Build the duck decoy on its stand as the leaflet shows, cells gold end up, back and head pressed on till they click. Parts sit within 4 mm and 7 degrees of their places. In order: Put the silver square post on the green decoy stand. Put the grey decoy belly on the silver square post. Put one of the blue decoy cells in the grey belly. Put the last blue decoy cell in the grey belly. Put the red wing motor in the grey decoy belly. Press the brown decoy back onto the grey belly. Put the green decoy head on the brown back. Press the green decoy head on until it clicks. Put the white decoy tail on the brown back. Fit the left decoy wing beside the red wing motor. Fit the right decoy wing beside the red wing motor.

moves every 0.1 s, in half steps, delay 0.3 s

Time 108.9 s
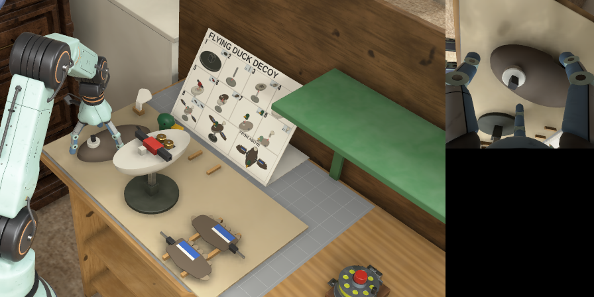C541 R429804596500600501583499556142t500420647i569540647m430540647e417690527

R495500498
hold
R495500498500502500500
hold
R497500499
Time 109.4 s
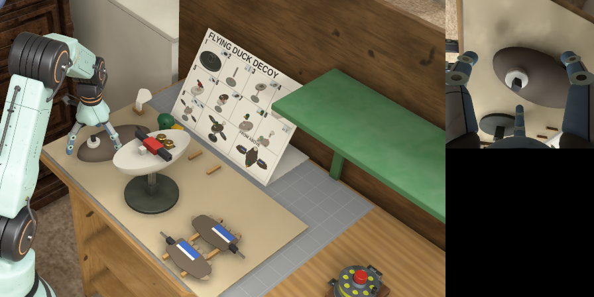C541 R427805595500600501584499555142t500419646i570540647m430540647e417690526

hold
hold
R500508500
R500516500
R500526500501500502500
R500530500
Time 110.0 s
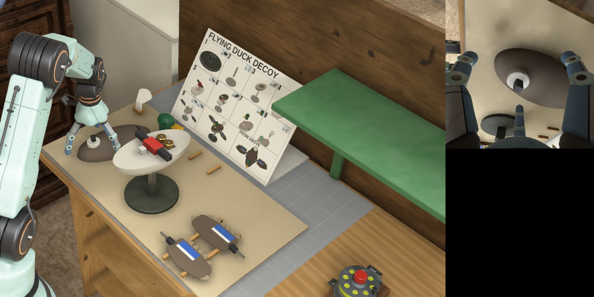C541 R427805595500600501584499554142t500419646i570540647m430540647e417690526

R500524500
R501514502
R500506500
hold
hold
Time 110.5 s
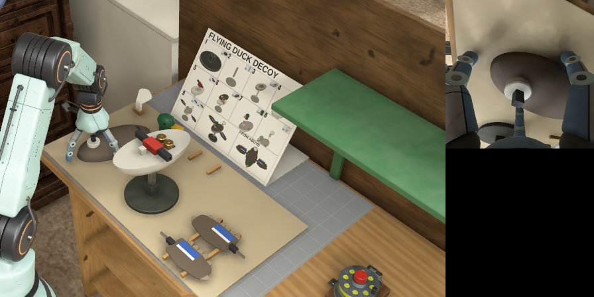C541 R427811595500600501584500554142t500419646i570540647m430540647e418692529

Rt500506501i495498500m505497500
Rt500513501i490494500m510494500
Rt500512500i490495500m510494500
Rt500509500i492495500m509495500
Rt500506500i501501500m504498500
Rt500500501i494497501m507496502
Rt500510503i478488502m522488503
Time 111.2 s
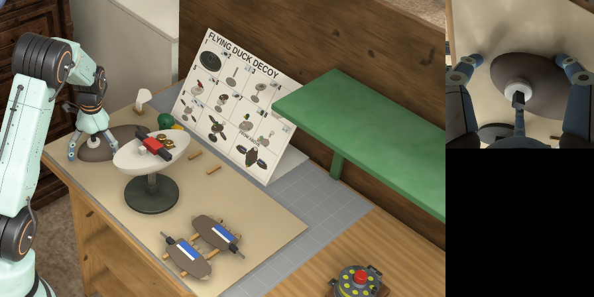C541 R427811595500600501584500554125t500430647i561535647m438535647e418692529

Rt500522502i463479498m537479499
Rt500526501i460478496m542478497
Ri461483496
Ri461484496
Ri460484496
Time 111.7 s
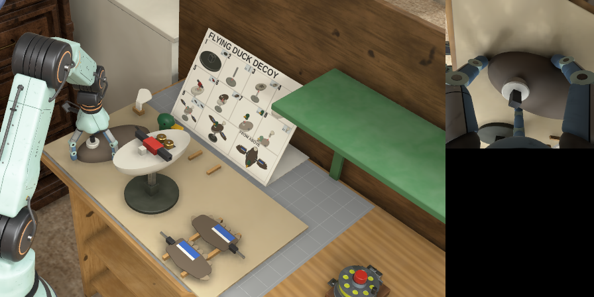C541 R427811595499600501584500554114t500436649i558528648m440530647e418692529

hold
Rt500519501i463486497m539483498
Rt500517501i466488498m536485499
Rt500514501i469490499m533487500
R501500502t500513501i470491499m531488500
R501496502t500512501i471492500m530489500
R502486499
R502478499m531489500
R500478500t500514500i468490498m534487499
R498482501t500516500i466489498m535486499
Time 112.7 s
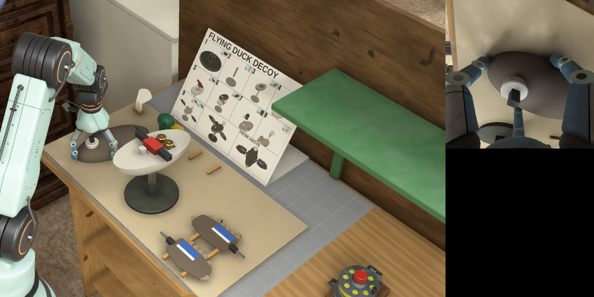C541 R427810595499600501584500554113t500437649i558528648m440530647e418692528

R500490500i465489498m536486499
hold
Rt500514501i466489498m535486499
hold
R500498500i467490498m534487499
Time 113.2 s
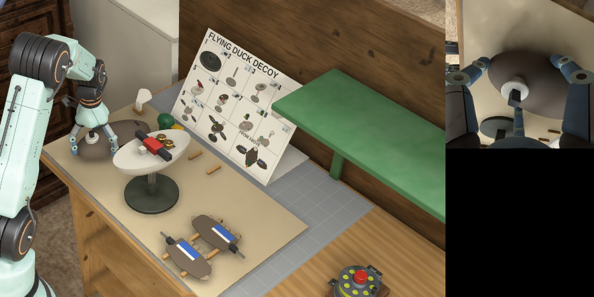C541 R427806595499600501584500554113t500438649i558529648m440531647e417690527

R501490497
R504480494t500515500i465489498m536486498
R509464488i464489498m537486498
R512448485497498499500
R515434482
R518424479498498501500i465489498
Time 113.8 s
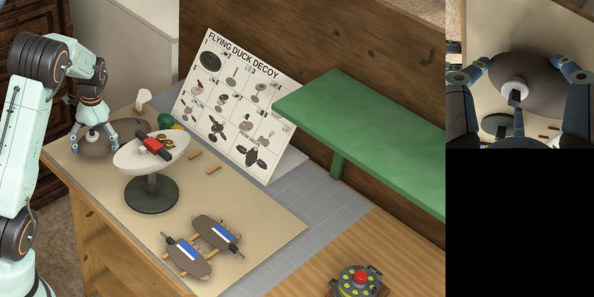C541 R428802594499600501584500554113t500438649i558529648m440531647e417688523

R519420476498498501500t500514501i465490498m536487499
R517418477
R517418477497498499500
R519420476496498499500t500514500m537487499
R519422476496498501500t500515500i463489497m539486498
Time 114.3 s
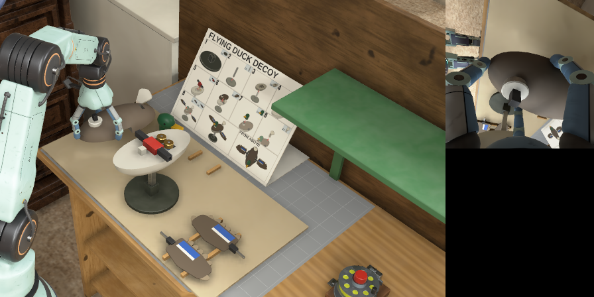C541 R432781588499600500583501556113t500438649i558529648m440531647e415682511

R521424475498498501500t500516500i462489497
R526436467498496501500
R533454456496496501500t500515500
R540472447496496501500i463489497m539486498
R548488438497494503500t500514500m538487498
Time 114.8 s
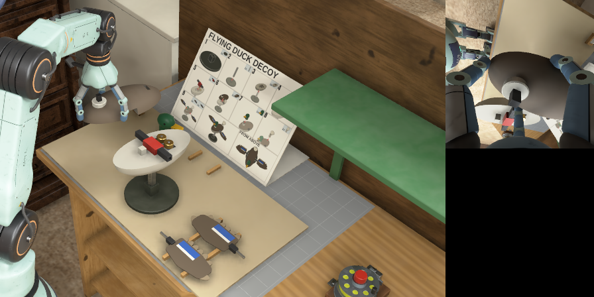C541 R438760580499600498581503558113t500439649i557529648m440531647e414678501

R551500430497492503500i464490497
R553506430497492503500
R553510430497492503500t500513500i464490498m536488499
R551512430499492503500
R545510437499494503500
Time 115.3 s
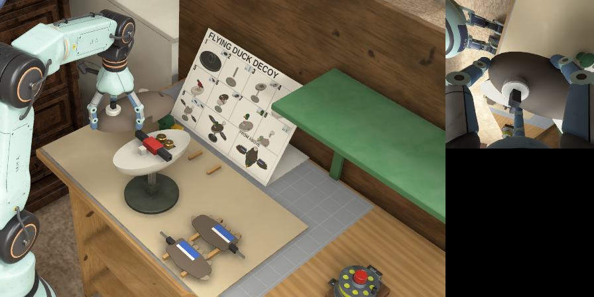C541 R451757563495600495578507563113t500439649i557530648m440531647e411676492

R539506448499494503500t500512500i465491498
R528504465m537488499
R516504479500498500500i464491498
R507502491
R503500497499498498500m538487499
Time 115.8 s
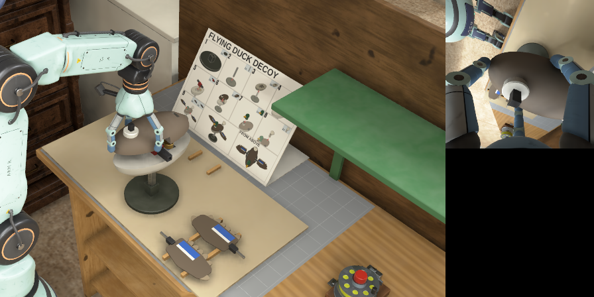C541 R462760547492600495574509567113t500439649i557530648m440532647e409675489

Rm539487498
Ri463490498
Rt500513501m540487498
R498504501
R496508499500502500500i462489497
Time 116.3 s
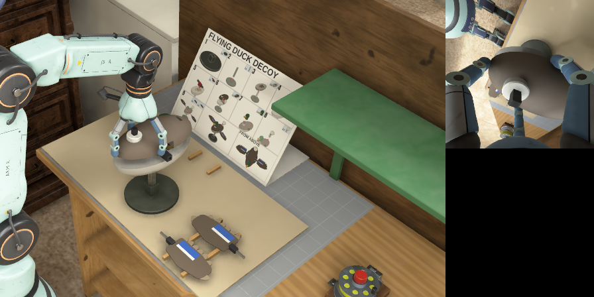C541 R463760546493600494573509568113t500439649i557530648m440532647e409675489

R496512499t500514500i459488496m542485497
R496516499t500516500i457487495m545483496
R497518499
R499520498
R499520498
R499516498t500515500m545484496
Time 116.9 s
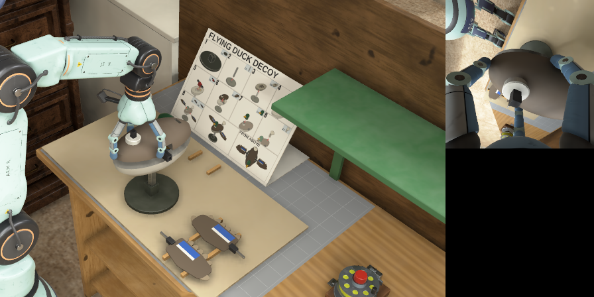C541 R462764546493600494573509567113t500439649i557530648m440532647e409676489

R500508500
Rm544484496
Rt500514500i458488496m544485496
hold
R500500500
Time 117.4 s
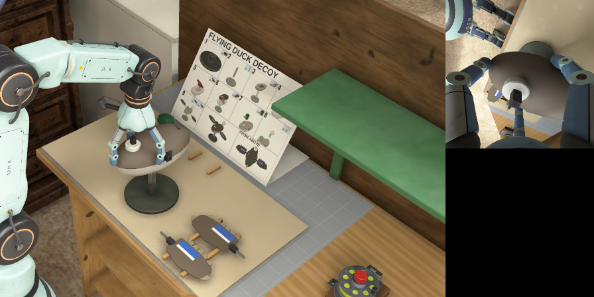C541 R462768545493600494573509567113t500439649i557530648m440532647e410676490

R500502500
R498506501t500513500
R497512499m543485497
R499518498m542486497
R499522498498500501500i458489496
R500524500t500512500i460491497m541487498
R500526500t500516500i466484498m536482499
R500528500t500515500i468486498m534484499
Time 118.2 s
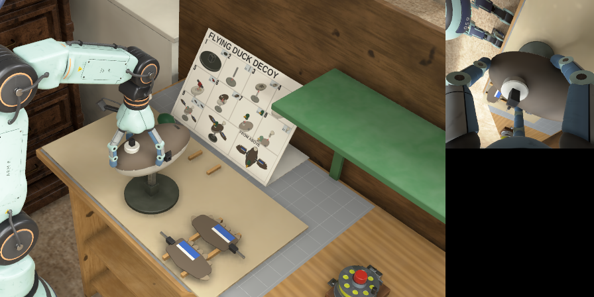C541 R461769545494600495573508567113t500439649i558530648m440532647e409676489

Rt500513501i471488500m532486500
Rt500511501i475493501m528491501
Rt500506501i481498502m521496502
Rt500503501i486501502m516499502
R503520501t500501500i489503502m513501502
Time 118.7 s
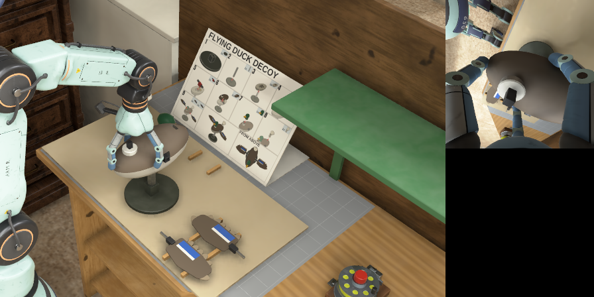C541 R461770545495600496574507567113t500435649i558525647m440527647e409676489

R501520502t500502500i487502502m514500502
R501518502t500508501i479498502m522496502
R500516500t500518501i468491500m532489500
R502514499t500523501i461487498m537485498
Ri460488498
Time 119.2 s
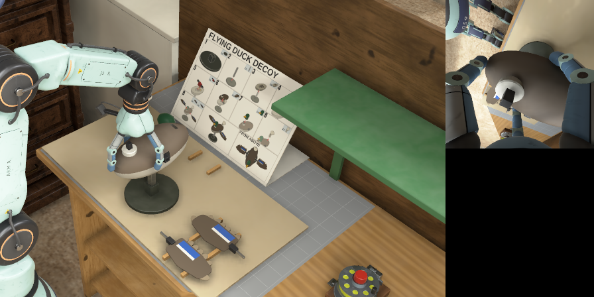C541 R461772545494600495573508567116t500433648i561525647m439527647e410676490

Rt500518501i465493500m527491500
Rt500515501i468495500m524493500
Rt500513501i471496501m521495501
Rt500508501i477500502m515499501
R504508501t501505501i480502502m512501501
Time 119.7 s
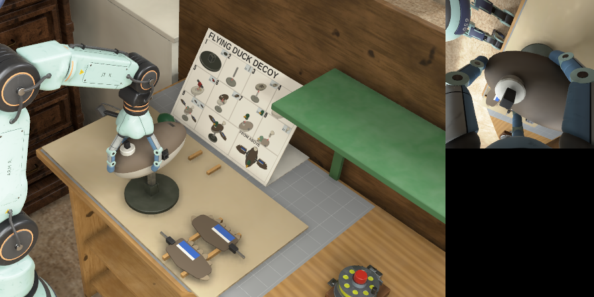C541 R461772545492600495573509567114t500434648i561524647m442525647e411676491

R504504501t501504501i482503502m510502501
R504502501i483502502
R504500501t501504501i488497502m508499501
Rt500501500i495499501m503499500
Rt500498500i501500500m499500500
Rt500497500i502502500m498501500
Rt500495499i504503500m496503500
Rt500485498i512512499m487512499
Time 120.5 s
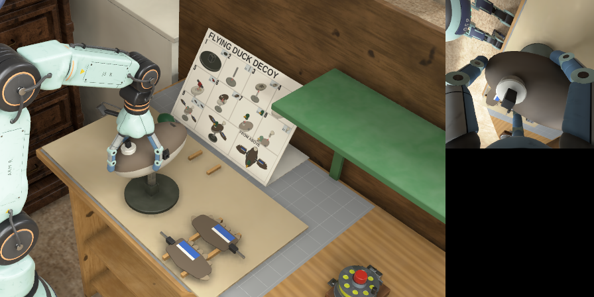C541 R461772545492600495573510567116t500433649i563524647m441526647e411676491

Rt500487498i508513499m488513499
Rt500492499i503510500m493510499
Ri498505501
Rm501502500
Rt500501500i499501500
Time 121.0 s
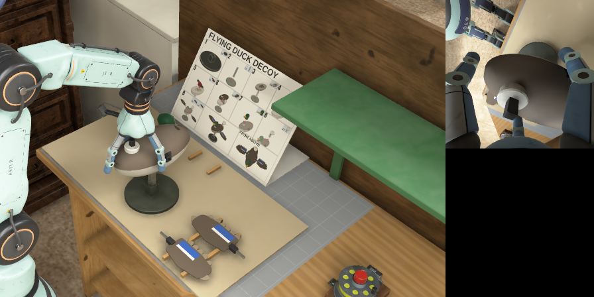C541 R461772545493600494573509567142t500418647i573537646m428538647e411676491

Ri499501500
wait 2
R500498500
R500494500
R500486500
R500474500
R500462500
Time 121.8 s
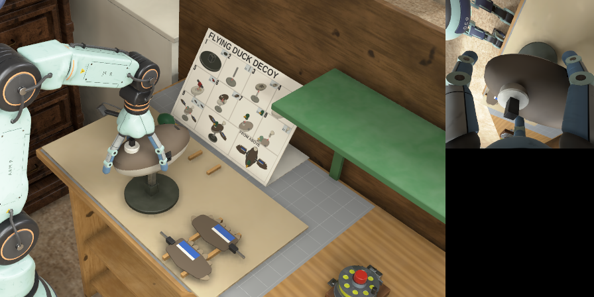C541 R461772545493600494573509567142t500418647i571541647m429541647e411676491

R500448500
R500442500
R500450500
R500464500
R500482500
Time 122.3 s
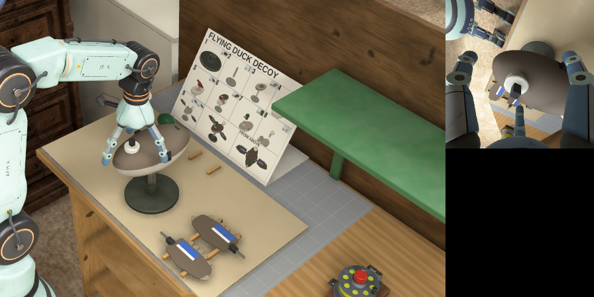C541 R461762545493600494573509567142t500418647i571541647m429541647e408675488

hold
hold
R501490508500498500500t500505500i495497500m506497500
R502478516501496497500t500512500i490494500m511494500
R505470537502490495500i490494500m510494500
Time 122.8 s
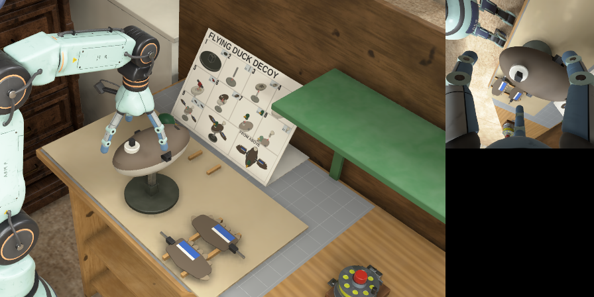C541 R461755545493600494573509567142t500418647i571541647m429541647e407675487

R508470557503484490500t500509499i491495499m509495499
R511478579506478487500t500506500i491495500m510495500
R513488595507472485500t500505500i490495500m510494500
R513496606509468484500t500506500i490494500m511494500
R513500608509468484500t500507500i490494500m510494500
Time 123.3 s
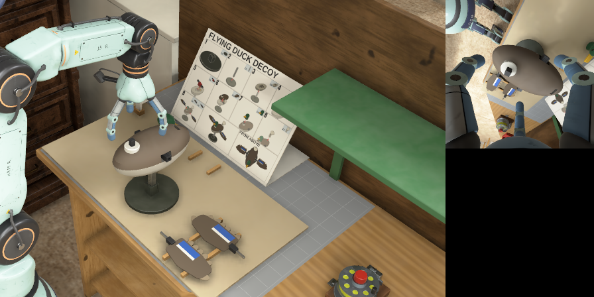C541 R463749555499600495567504574118t500432647i558533647m442533647e411676491

R515502605509468484500t500508500i490494500m510494500
R514504603512466485500t500508500i490494500m510494500
R513518595510468486500t500508500i490494500m510494500
R514534584510474488500t500509500i496497500m504497500
R511554571509478490500t500509500i495497500m504498500
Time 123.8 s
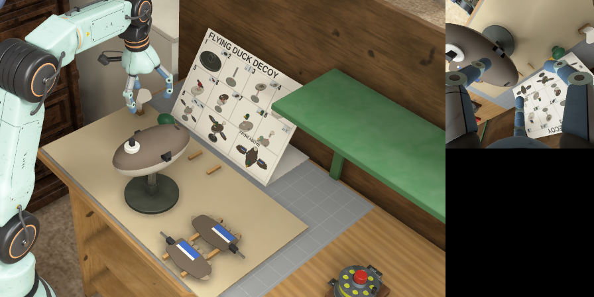C541 R467748584514599504542490590088t500443647i543525647m458524647e418681506

R508574557507480491500t500511500
R507586549505482492500t500503500i493496499m507496499
R507590544506484494500t500514496i480488493m520488493
R507594542506484494500t500506499i494497499m506497499
R507592542506486494500t500501500i506504501m494504501
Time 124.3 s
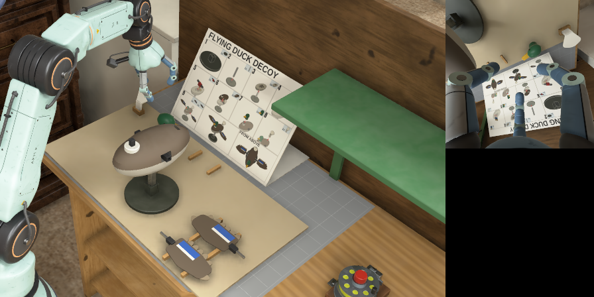C541 R471761604521597515519481596065t500457647i534519647m466520647e422687518

R506586540504486494500t500496502m488507503
R506576534505488496500
R504554524505492496500
R503532514503494497500
R500516506
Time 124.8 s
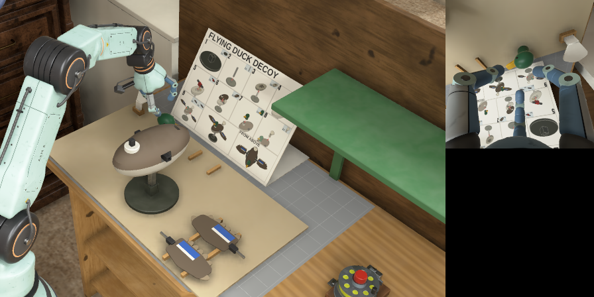C541 R473785616524595522504477597059t500461646i532518646m468519646e426695529

hold
R500500500
hold
R500502500
R503510503
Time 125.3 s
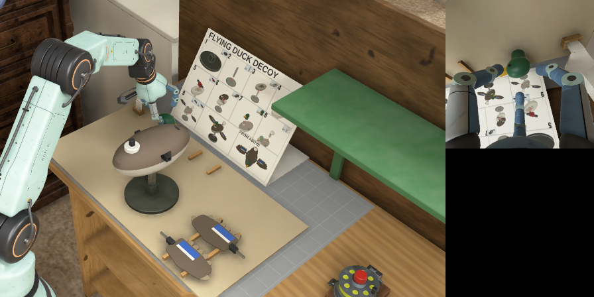C541 R473792619525594524500475597062t500461647i533519646m466520646e427697531

R508522505501502502500
R512534509
R512538510500502500500
R508532510
R505522507
hold
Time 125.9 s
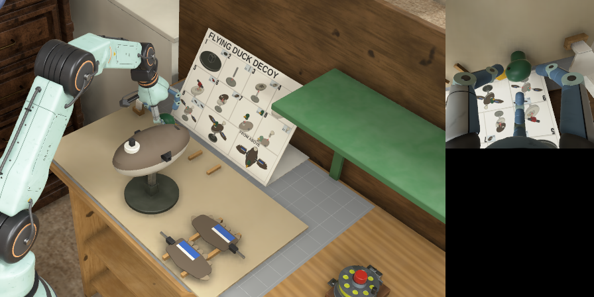C541 R475797621524594524501475597062t500461647i533519646m466520646e429701535

hold
Rt500505500i496498501m504498501
R500500500
Rt500505500i496498500m504498500
Rt500505500i495497500m505497500
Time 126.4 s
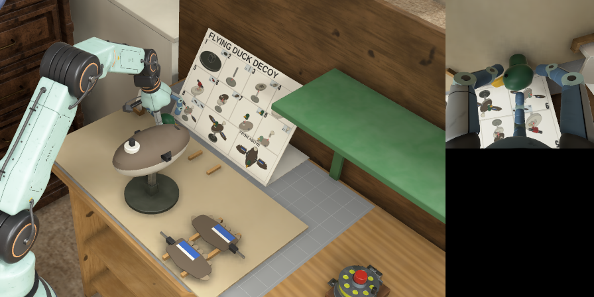C541 R476801622525594524502475597062t500461647i533519646m466520646e430702536

Rt500505500i495497500m505497500
Rt500503500i500499500m505497500
Rt500499500m502499500
Rt500518493i477487490m522487490
Rt500535482i458476472m539477472
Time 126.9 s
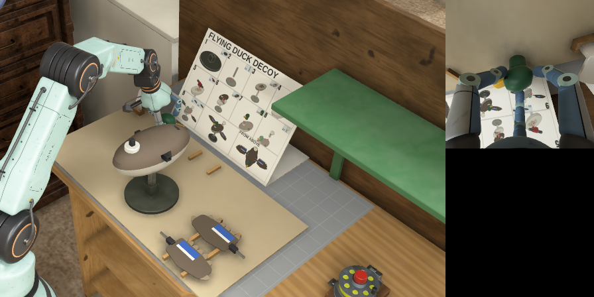C541 R476801622525594524502475597047t500469647i527516647m473516647e430702536

Rt500545470i451472454m548472454
Ri453473456
Ri453473456m545471456
Rt500542473m544469457
Rt500541473
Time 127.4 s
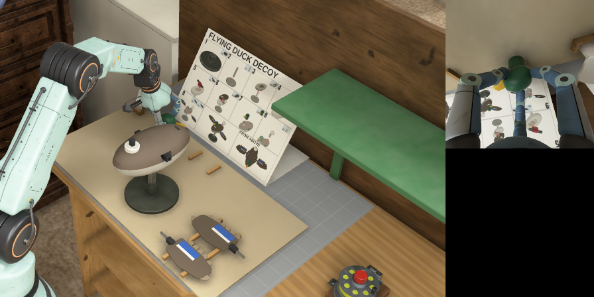C541 R476801622525594524501475597040t500472645i524514646m477516645e430702536

hold
R500498500
R499492498500502500500
R501478496500504500500
R502454482501514502500
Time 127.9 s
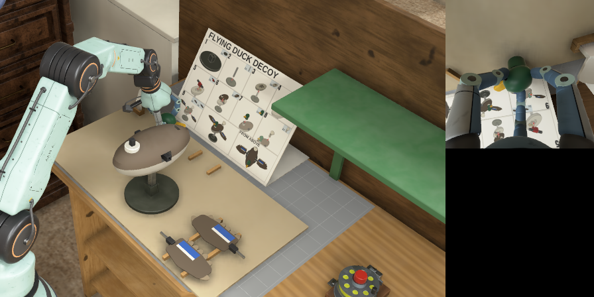C541 R476801622525594524501475597040t500472645i524515646m477516645e430702536

R504430469500526506500
R503408454499536509500
R503394444497546510500i454472456m544468457
R502386435496550508500
R501384434496552508500
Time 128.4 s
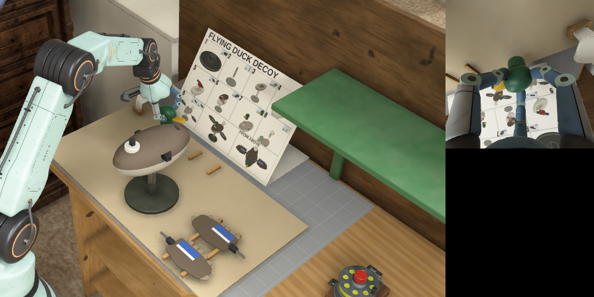C541 R476786615525595520520475595040t500472645i524515646m477516645e427695529

R499388432498552507500
R497388433498554505500
R494390430498556505500
R491400429498554505500
R489422423497558503500
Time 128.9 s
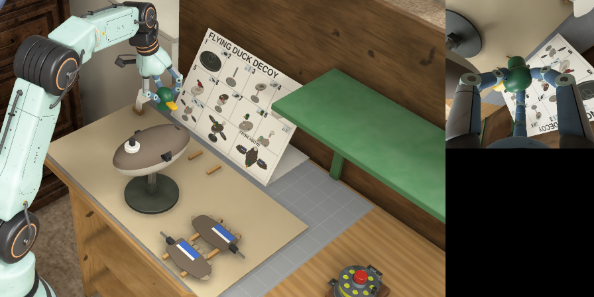C541 R476755597525597506564479574040t500472645i524514646m477516645e422686515

R485448416494562502500
R481474413494564500500
R478492410495566498500t500542472m544467456
R475502407495568498500
R470506406495568498500
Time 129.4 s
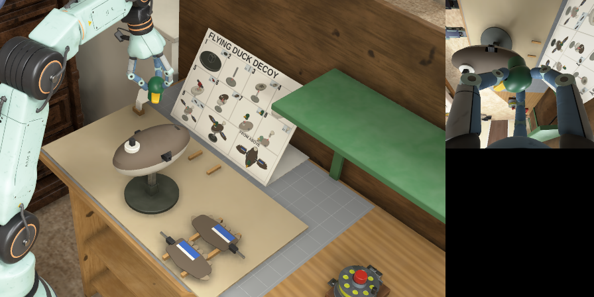C541 R472737575521597491594482529040t500472645i524514646m477516645e417680504

R471512413494562496500
R471516421494556494500
R478514440494542496500
R486510462497526497500
R492506484497514499500
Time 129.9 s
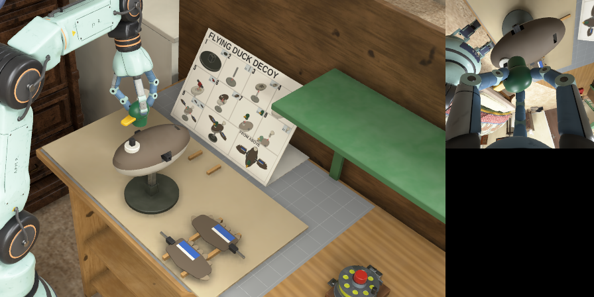C541 R463740550515596477593478472040t500472645i524514646m476515645e410676490

Rt500542473i455472457m544467456
hold
hold
R503502501499498503500
R503506501499496504500
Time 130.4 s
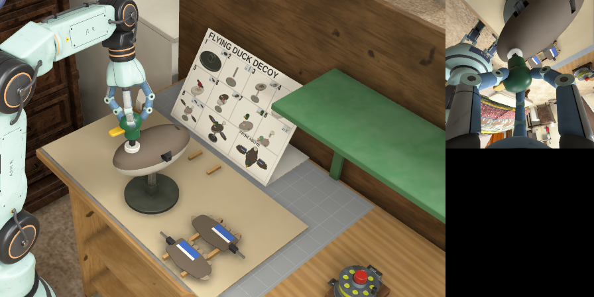C541 R461741545513595473589477461040t500471645i524514646m476515645e409675488

R503510501
R502512499499498503500
R500512500
R500514500
R500512500i456472458m544467457
